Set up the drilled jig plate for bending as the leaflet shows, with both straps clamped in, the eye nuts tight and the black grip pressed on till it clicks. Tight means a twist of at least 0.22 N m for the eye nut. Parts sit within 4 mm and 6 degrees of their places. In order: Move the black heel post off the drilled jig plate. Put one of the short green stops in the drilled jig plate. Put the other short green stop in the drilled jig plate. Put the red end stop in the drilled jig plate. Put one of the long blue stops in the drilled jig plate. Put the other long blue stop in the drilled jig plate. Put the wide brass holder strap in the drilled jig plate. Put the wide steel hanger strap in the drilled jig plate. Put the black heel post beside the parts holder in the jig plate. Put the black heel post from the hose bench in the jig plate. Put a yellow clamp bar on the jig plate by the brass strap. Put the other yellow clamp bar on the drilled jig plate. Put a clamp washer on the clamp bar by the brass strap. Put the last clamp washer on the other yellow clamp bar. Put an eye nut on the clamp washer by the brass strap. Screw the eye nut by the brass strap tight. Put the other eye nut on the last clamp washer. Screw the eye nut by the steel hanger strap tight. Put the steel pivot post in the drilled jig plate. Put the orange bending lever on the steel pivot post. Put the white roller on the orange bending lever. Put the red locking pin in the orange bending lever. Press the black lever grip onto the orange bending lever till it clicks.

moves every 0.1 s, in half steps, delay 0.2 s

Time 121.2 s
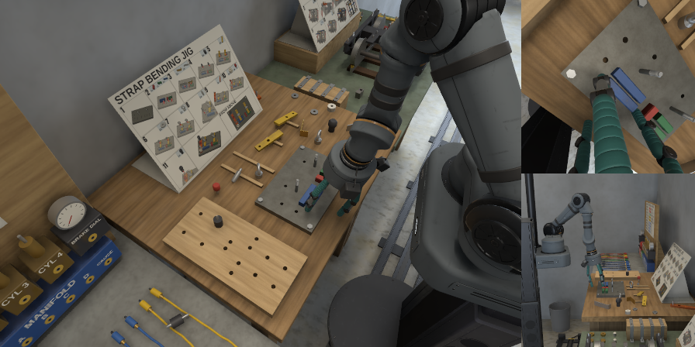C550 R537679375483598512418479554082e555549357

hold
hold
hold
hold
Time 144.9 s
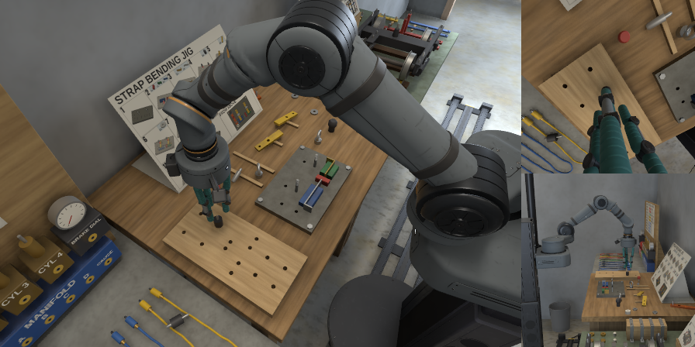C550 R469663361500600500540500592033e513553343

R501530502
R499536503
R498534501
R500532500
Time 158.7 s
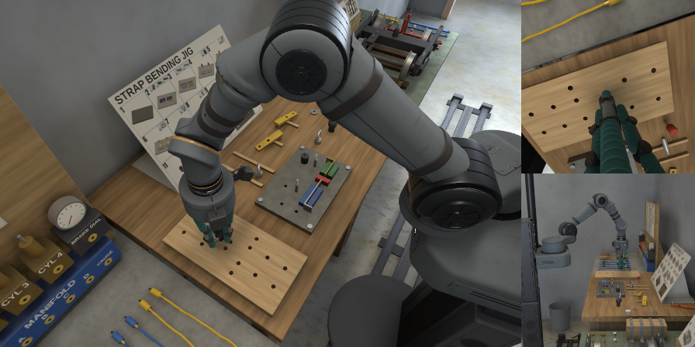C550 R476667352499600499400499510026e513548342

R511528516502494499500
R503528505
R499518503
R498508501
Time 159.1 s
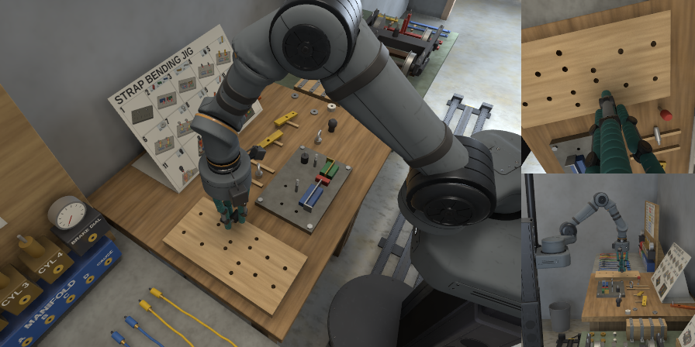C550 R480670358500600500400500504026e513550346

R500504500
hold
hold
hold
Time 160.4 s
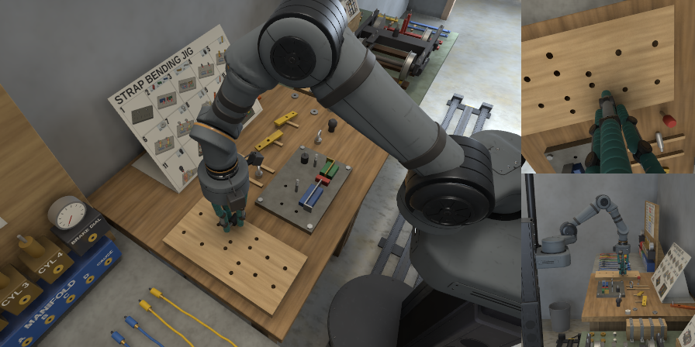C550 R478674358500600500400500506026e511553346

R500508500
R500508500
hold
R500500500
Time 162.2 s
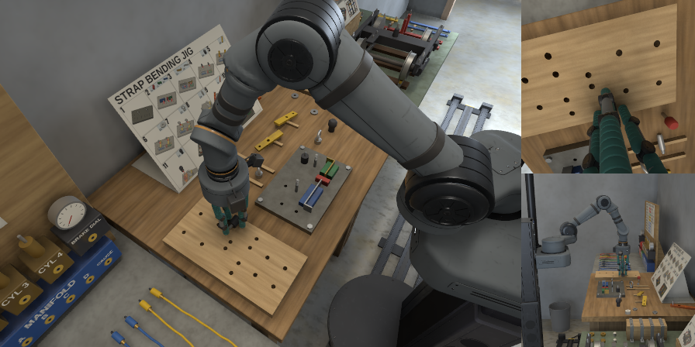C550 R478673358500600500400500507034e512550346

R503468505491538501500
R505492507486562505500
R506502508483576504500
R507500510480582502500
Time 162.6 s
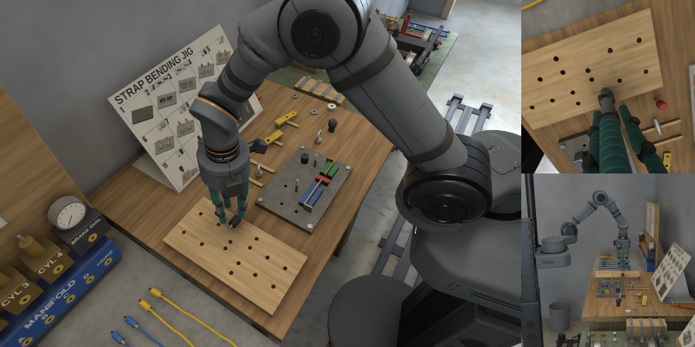C550 R479663359496600494406498535037e517545348

R506500513477584499500
R506500513476584497500
R505500511475582495500
R507500510474580494500
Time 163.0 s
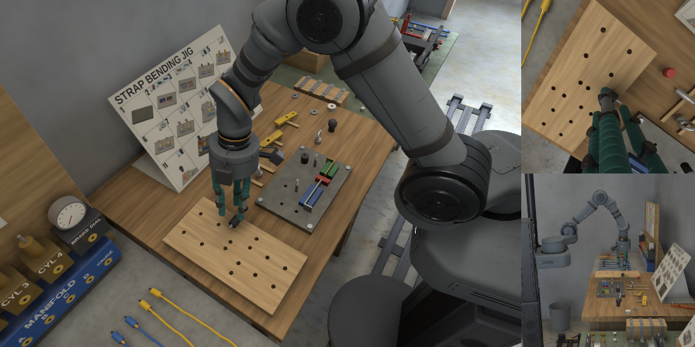C550 R480663362490598484440507580037e520545355

R507500510470580492500
R507500510468580488500
R507500510468578486500
R506500513467576484500
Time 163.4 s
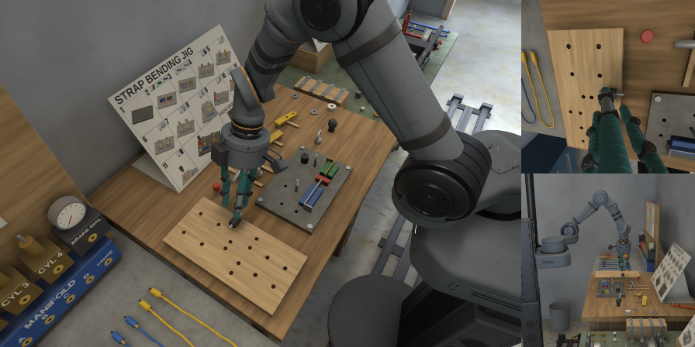C550 R482663364481594472499528596037e523546364

R507500510465576481500e510516539
R508500512462574477500
R507500510461572476500
R506500513461572476500
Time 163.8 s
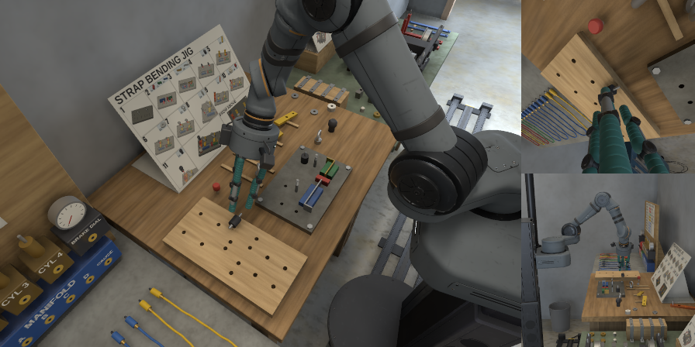C550 R484663366473588460562547563037e525549373

R505500511462566473500
R507500510462560473500
R506502508467550477500
R505506507475540481500
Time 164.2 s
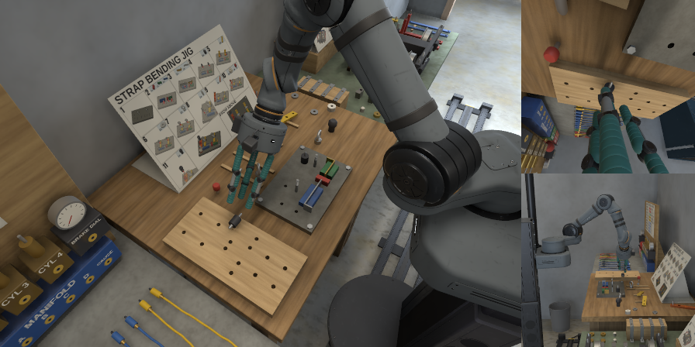C550 R485663368468581451589544515037e526552383

R504518502485524489500
R502528499492510496500
R500526500
R499518503
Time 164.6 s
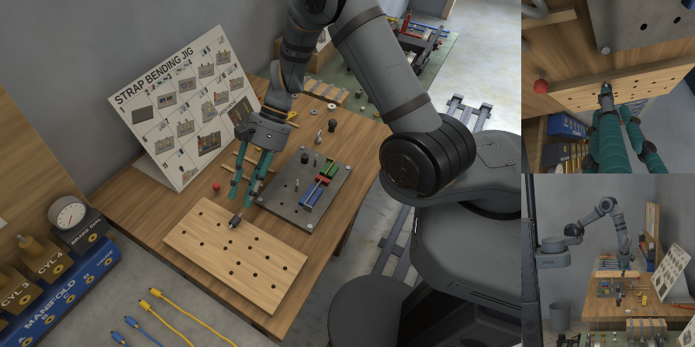C550 R486666370465577447593533485037e526557389

R501510502
R500504500
hold
hold
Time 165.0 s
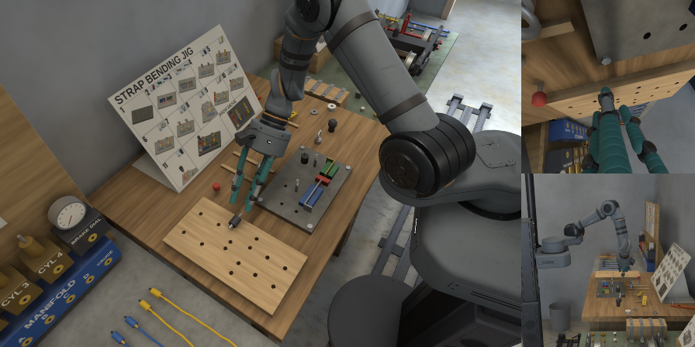C550 R486670370464576446593532484037e525559390

hold
R500502500
R499514496500498500500
R496524491500496500500
R494524487
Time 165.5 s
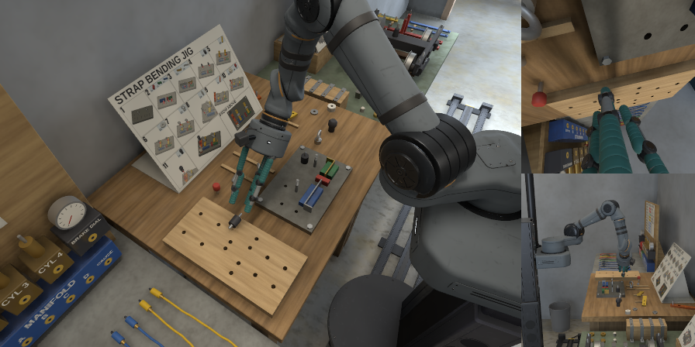C550 R486670370464577446593532485037e524560391

R492520488502498499500
R494516487
R494516487
R493516490
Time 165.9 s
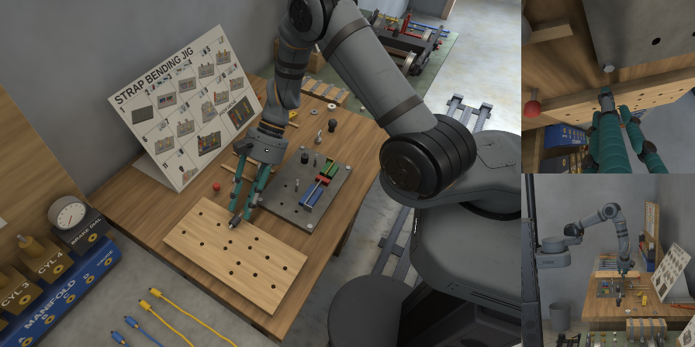C550 R484676367466577446594532487037e521564390

R494514492
R497506495
R499502498
R500500500
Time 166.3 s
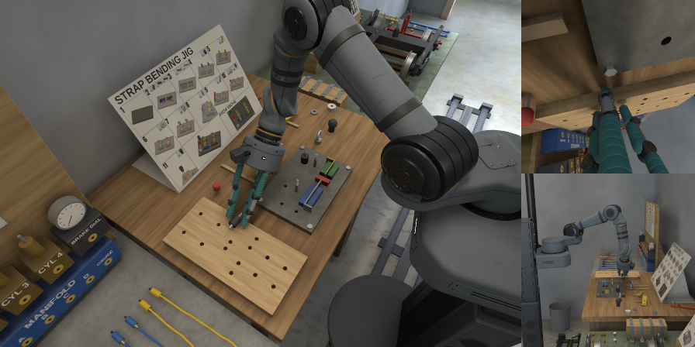C550 R483679365466577446594532487037e520566389

R500500500500500500480
hold
hold
hold
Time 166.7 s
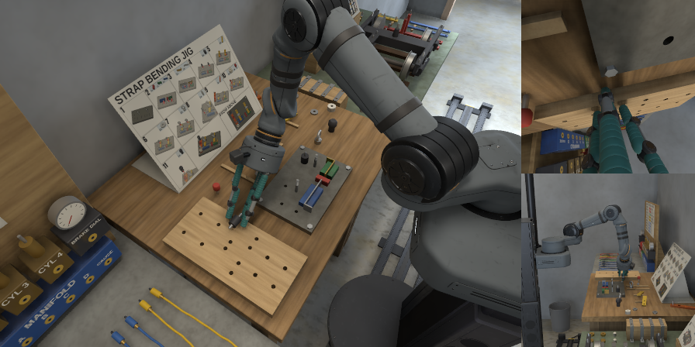C550 R483679365466577446594532487027e520566389

hold
hold
hold
hold
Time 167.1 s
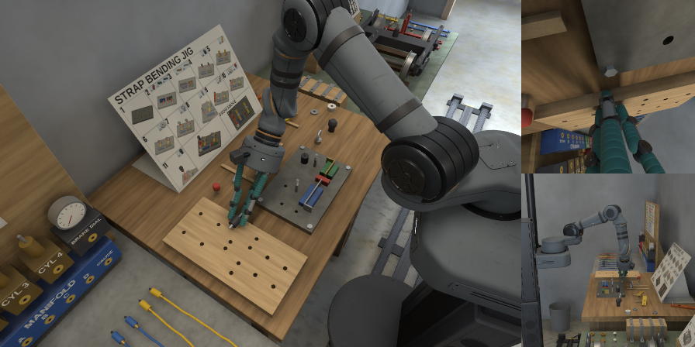C550 R483679365466577446594532487026e520566389

R500478500
R500458500
R500446500
R501444502499500498500
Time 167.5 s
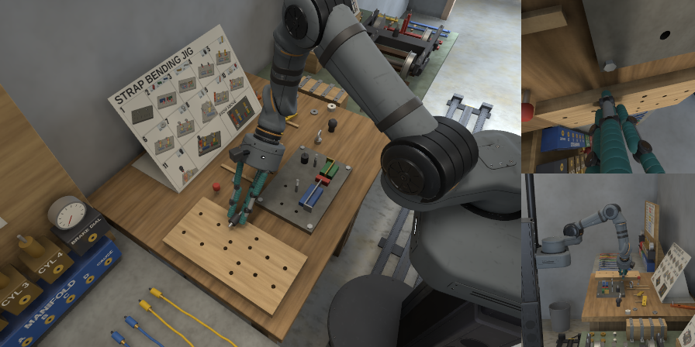C550 R483673365466577447594532487026e521562387

R509446506505502489500
R518454512511504478500
R527470518519506465500
R533486526525508459500
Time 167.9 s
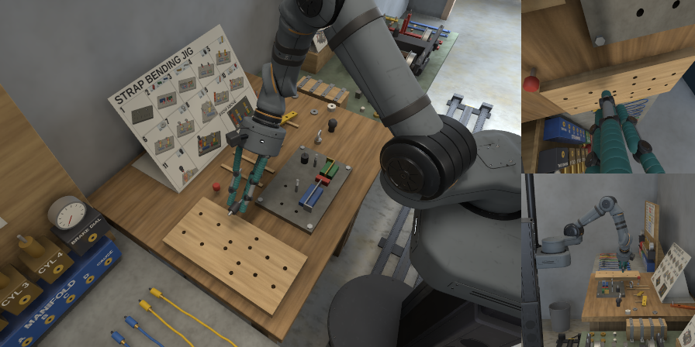C550 R486662367474584453597522486026e524550381

R533494531528510456500
R534494532530512455500
R534492532533512456500
R534492532535510456500
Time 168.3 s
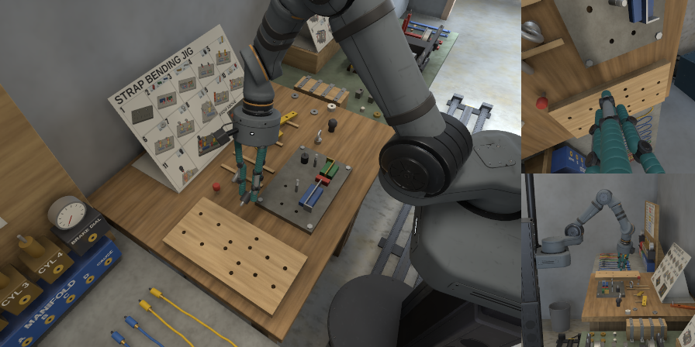C550 R493659373501596473598493479026e523543371

R536492531536510458500
R534492532538512459500
R534490532539512461500
R533488531539510461500
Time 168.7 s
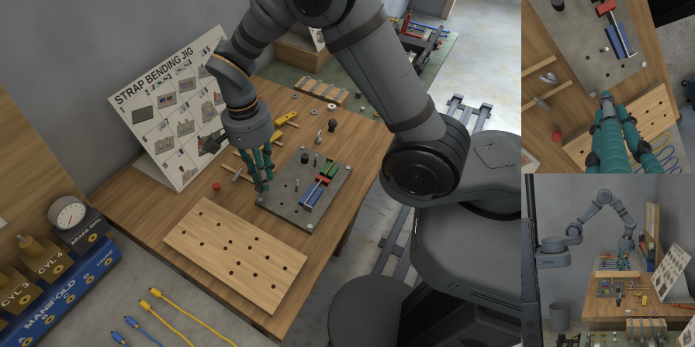C550 R501657380529596498590472466026e517544363

R535488529540510463500
R535490529541510464500
R533490531541508464500
R530494530542508466500
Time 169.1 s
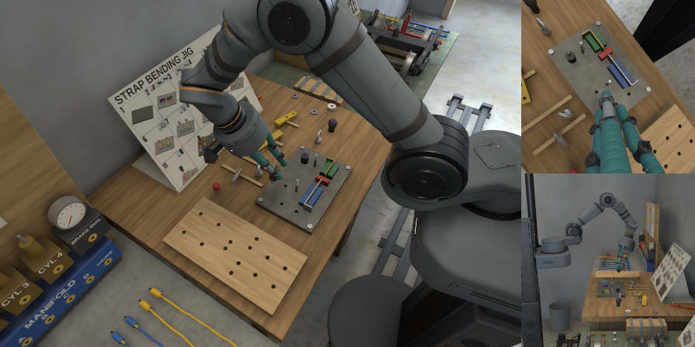C550 R508655386551584518579463451026e508551358

R525514522533506474500
R517534515522502482500
R510548508512500489500
R504552502
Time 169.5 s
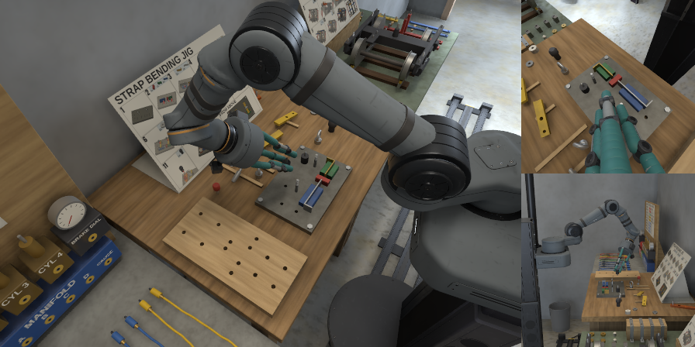C550 R513659392568564534568461437026e499564355

R500548500
R500540500
R500528500
R499518498
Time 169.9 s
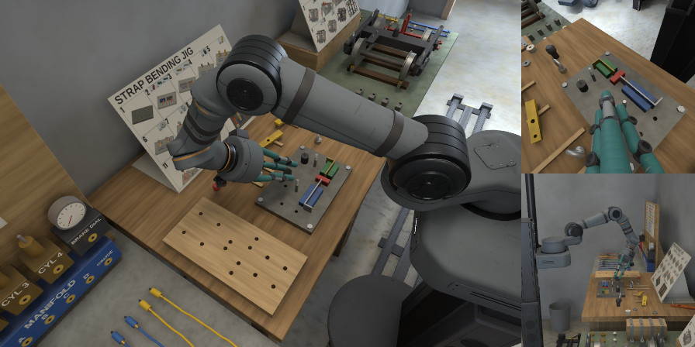C550 R514668392569563535568461437026e495573356

R499510498
R500504500
R500502500
hold
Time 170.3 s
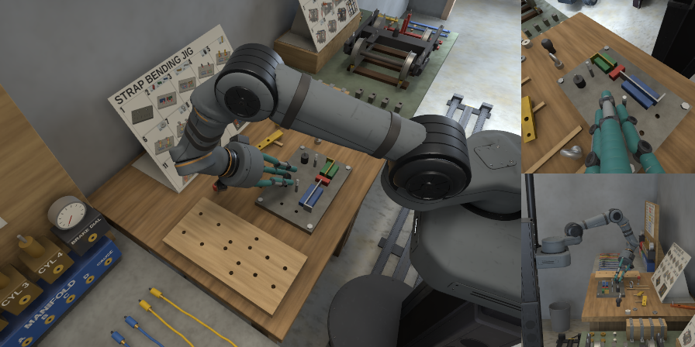C550 R513671392569564535568462437026e494575356

hold
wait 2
R494500499
R493502500
R497506499
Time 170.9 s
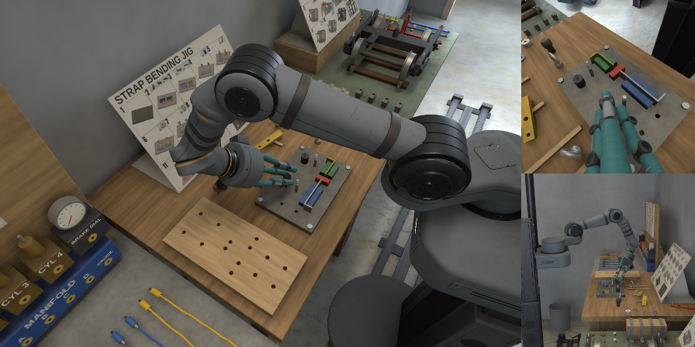C550 R513671392568564535568462437026e494575356

R500510500
R500510500
R500510500
R500510500
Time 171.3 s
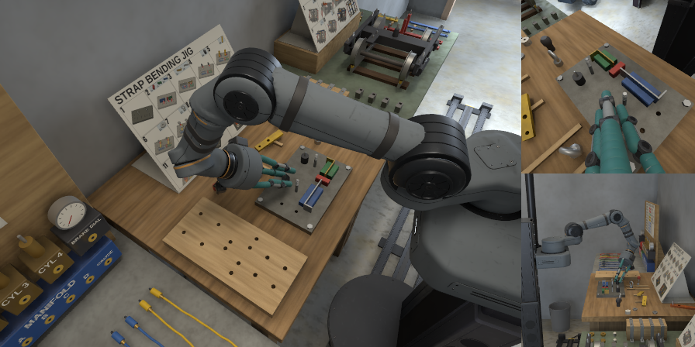C550 R513673392569564535568462437026e494577356

R498510501
R498510501
R500508500
hold
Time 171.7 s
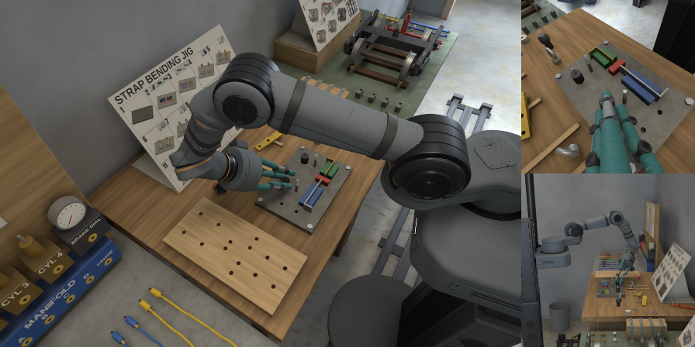C550 R513675392569564535568461437026e493579357

R500500500
hold
hold
hold
hold
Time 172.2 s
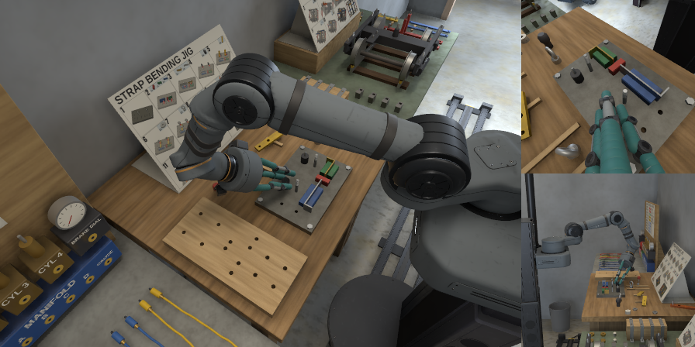C550 R513675392569564535568462437026e493579357

hold
R500500500500500500515
R500500500500500500508
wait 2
R500488500
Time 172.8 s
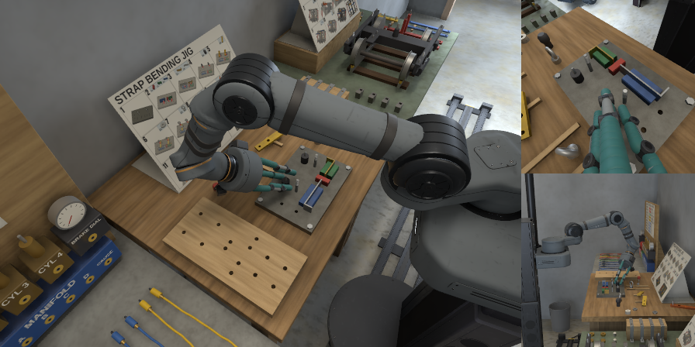C550 R513675392569564535568462437034e493579357

R500466500
R500448500
R500436500
R497436509497498502500
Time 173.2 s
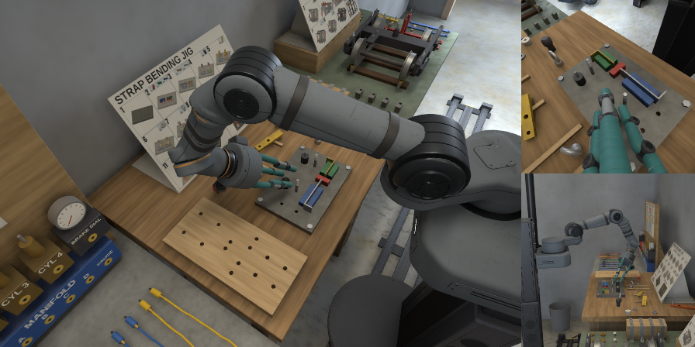C550 R513668392568564535568462437034e495573356

R494446526487492506500
R489470551475484513517
R482500580463474521500
R476522599459464526500
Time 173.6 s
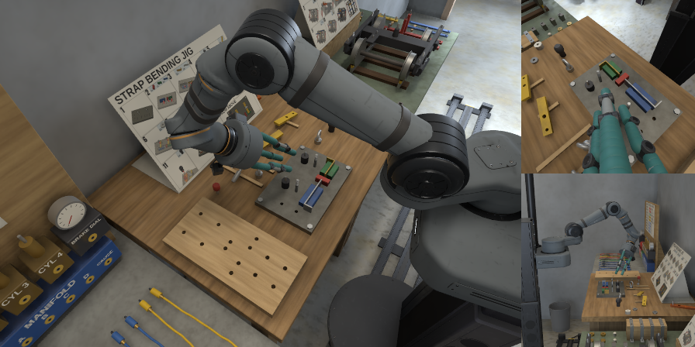C550 R510657400559574532577460450036e502560360

R474530603460460530500
R474530600462458533500
R475528598465456534500
R475526590472460534500
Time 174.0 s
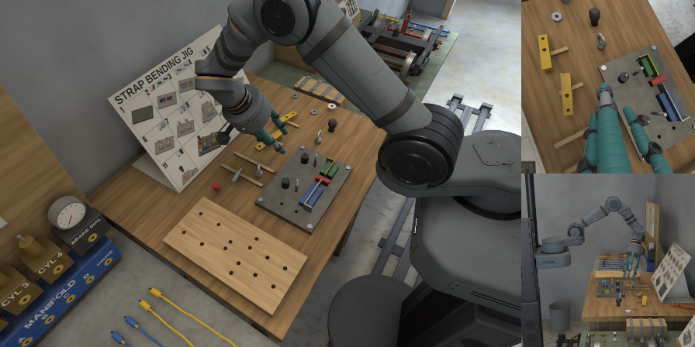C550 R505664422533592521594469488051e512553379

R479528575479468529500
R485530549488478521500
R490536521495488511500
R495532503
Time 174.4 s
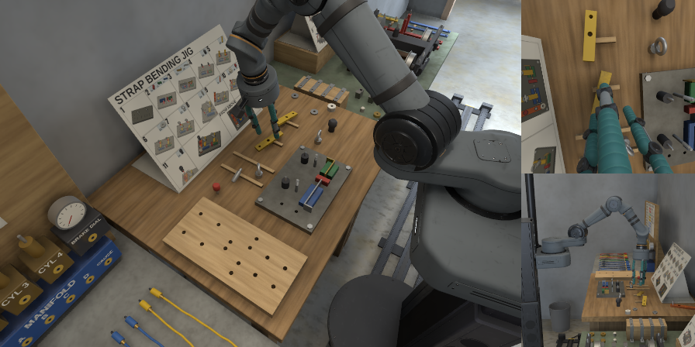C550 R502670436512598512598486512051e520554396

R497524499
R500514500
R500508500
R502502499498500501500
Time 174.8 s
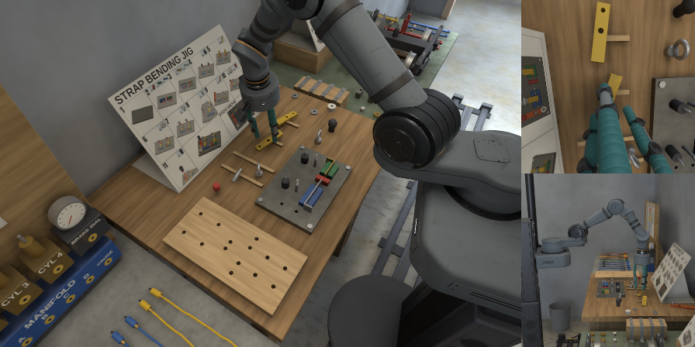C550 R501674436512599512598487513051e519557398

hold
R500500500
hold
hold
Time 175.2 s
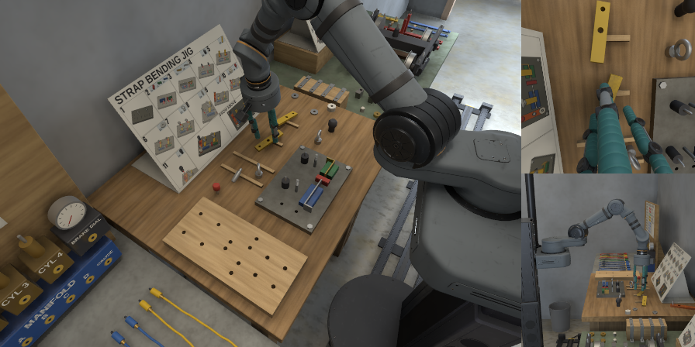C550 R501675436511599512598487513051e519557399

R499516506501500502500
R497530509499502503500
R498532508
R502526506
R501514502
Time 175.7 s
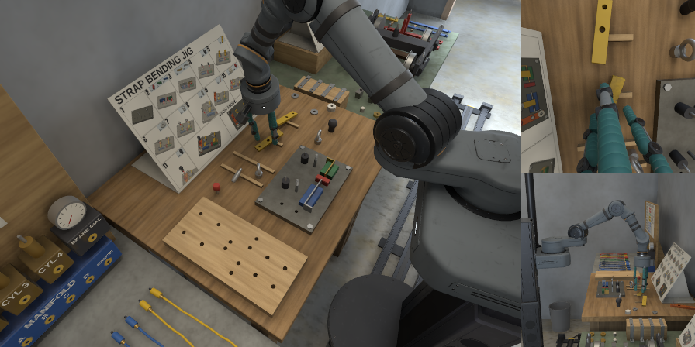C550 R501679437510599511599488512051e518561401

hold
hold
R500500500500500500473
hold
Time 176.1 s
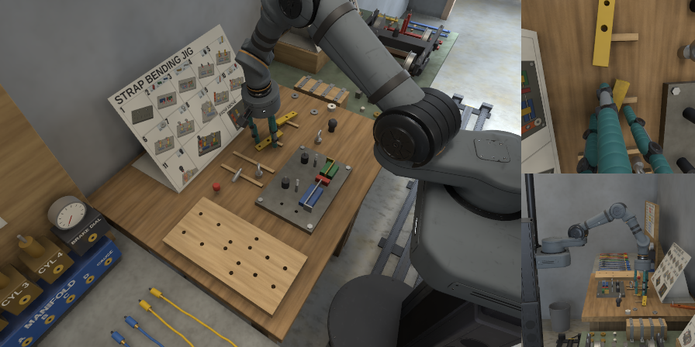C550 R501681438510599511599488512051e518562402

hold
hold
hold
hold
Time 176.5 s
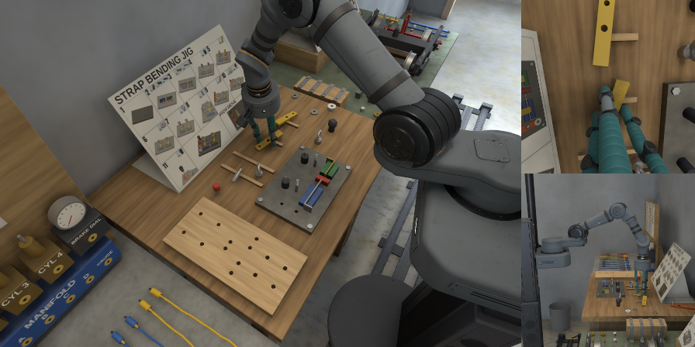C550 R501681438510599511599488512035e518562402

hold
hold
hold
hold
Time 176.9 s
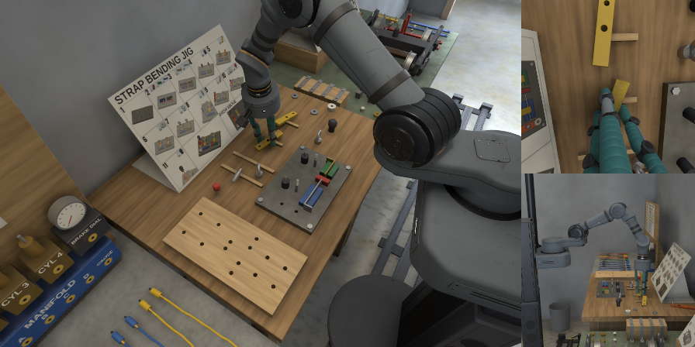C550 R501681438510599511599488512033e518562402

R500480500
R502460499
R509450492499508503500
R519450485501518504500
R539460468499540506500
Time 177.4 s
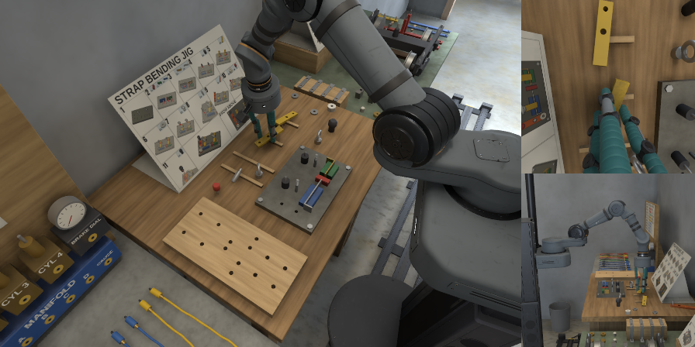C550 R502674437509599511599490510033e521557400

R557470453498560508500
R576474440498578511500
R586472431496588512500
R584472432494586509500
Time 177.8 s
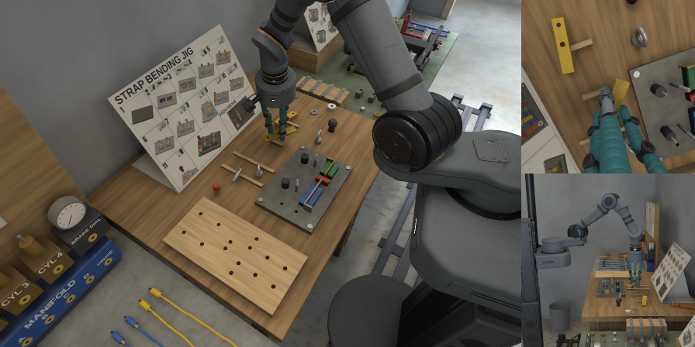C550 R516666426505600507591499459033e530546393

R578474437493580507500
R563480447492568506500
R551486458492554503500
R533504474496534501500
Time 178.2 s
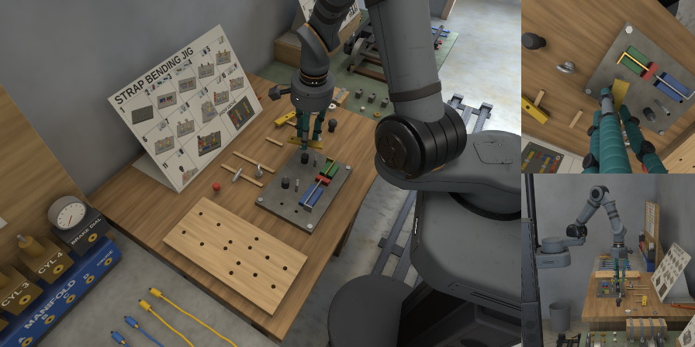C550 R531661414500600502559502419033e543537385

R518520487497518499500
R505522494
R500516500
R500508500
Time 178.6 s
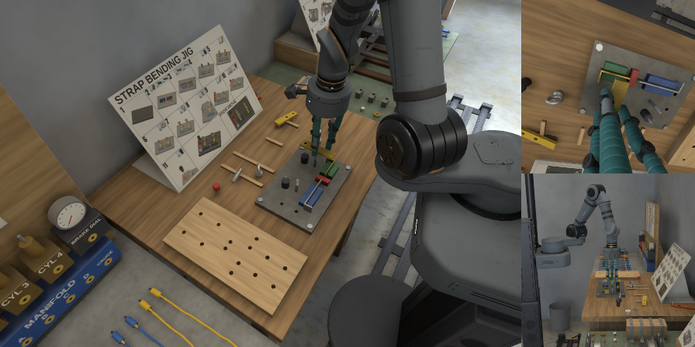C550 R536664410500600500543500410033e545537386

R500504500
hold
hold
hold
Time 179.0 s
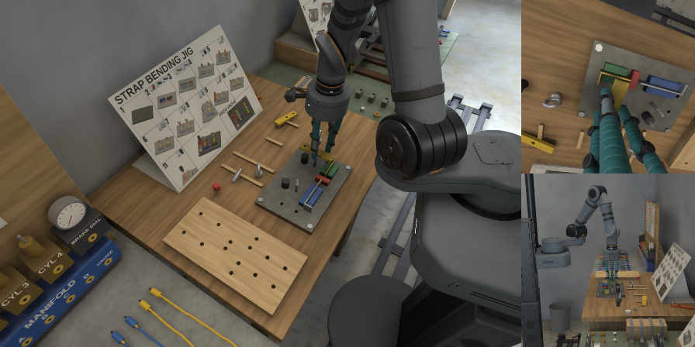C550 R536665410500600500544500410033e544538387

hold
R503498501
R504498499501498502500
R503502498501496502500
R502506499
R500510500
